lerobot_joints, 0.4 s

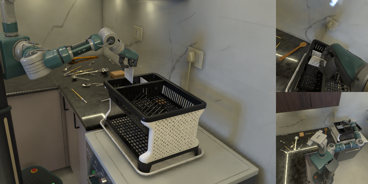R joints 78 125 -61 92 107 -64 4, 273 -647 337, 22 12 -97, 84 -52 12, 0, tips 18 37 106, 21 51 107, 6 44 65, -11 42 58, -22 41 52. Torso joints 721. Base. Camera -712 -1382 761, 75 52 -41, 58 -81 4
{"j1.pos": 78.1, "j2.pos": 125.2, "j3.pos": -61.3, "j4.pos": 92.1, "j5.pos": 107.4, "j6.pos": -63.8, "j7.pos": 4.4, "grip.pos": 0, "thumb_x.pos": 17.7, "thumb_y.pos": 37.0, "thumb_z.pos": 106.0, "index_x.pos": 20.6, "index_y.pos": 50.7, "index_z.pos": 107.3, "middle_x.pos": 6.1, "middle_y.pos": 44.3, "middle_z.pos": 64.6, "ring_x.pos": -10.5, "ring_y.pos": 41.9, "ring_z.pos": 57.7, "little_x.pos": -21.9, "little_y.pos": 41.5, "little_z.pos": 52.2, "t1.pos": 721.1, "forward.pos": 0.0, "left.pos": 0.0, "turn_left.pos": 0.0}

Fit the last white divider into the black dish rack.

{"j1.pos": 76.0, "j2.pos": 125.7, "j3.pos": -60.3, "j4.pos": 93.7, "j5.pos": 104.8, "j6.pos": -63.5, "j7.pos": 7.1, "grip.pos": 0, "thumb_x.pos": 18.4, "thumb_y.pos": 40.1, "thumb_z.pos": 105.0, "index_x.pos": 20.3, "index_y.pos": 47.6, "index_z.pos": 105.3, "middle_x.pos": 6.0, "middle_y.pos": 44.3, "middle_z.pos": 64.5, "ring_x.pos": -10.5, "ring_y.pos": 41.4, "ring_z.pos": 58.1, "little_x.pos": -21.3, "little_y.pos": 40.7, "little_z.pos": 52.8, "t1.pos": 721.1, "forward.pos": 0.0, "left.pos": 0.1, "turn_left.pos": 0.0}
